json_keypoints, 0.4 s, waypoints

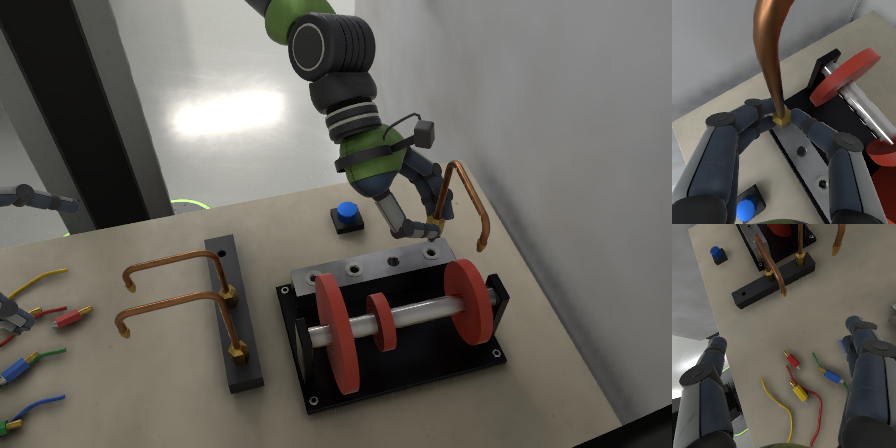R 522 -38 141, 26 63 -73, 87 -48 -11, 126, tips 0 -75 146, 12 74 147, -12 74 147. L 624 396 116, 45 54 -72, 71 -70 -9, 10, tips 0 14 144, 12 -12 146, -12 -15 146. Base. Camera 1001 99 658, -59 26 -76, 40 92 1
{"right": {"points": [491.3, -113.2, 228.5, 459.1, -2.3, 148.5, 585.9, -73.1, 132.8], "thumb": [0.0, -74.8, 145.6], "index": [11.5, 73.6, 146.7], "middle": [-11.5, 73.6, 146.7]}, "left": {"points": [570.8, 332.0, 202.4, 635.0, 385.8, 115.2, 613.5, 407.1, 117.8], "thumb": [0.0, 13.7, 144.2], "index": [11.5, -12.3, 145.5], "middle": [-11.5, -15.5, 146.2]}, "base": [0.0, 0.0, 0.000]}

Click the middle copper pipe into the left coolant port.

{"right": {"points": [490.7, -113.8, 228.7, 458.5, -2.7, 148.9, 585.4, -73.4, 133.0]}, "left": {"points": [576.3, 331.2, 190.5, 633.7, 392.6, 104.3, 618.7, 405.7, 106.0], "thumb": [0.0, -1.3, 138.2], "index": [11.5, -3.4, 141.7], "middle": [-11.5, 0.5, 139.3]}, "base": [0.0, -0.2, 0.000]}
